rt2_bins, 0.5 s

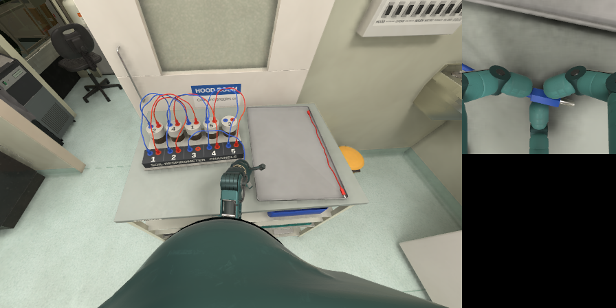R 458 -108 861, 23 -12 -97, -86 44 -26, 15, tips 0 -16 135, 12 7 134, -15 9 135. Base. Head -8 54. Camera 101 -10 1570, 58 -8 -81, -14 -99 0

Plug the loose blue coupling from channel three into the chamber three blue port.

0 112 145 129 127 128 153 234 128 128 128 128 128 128 128 128 128 128 128 128 128 128
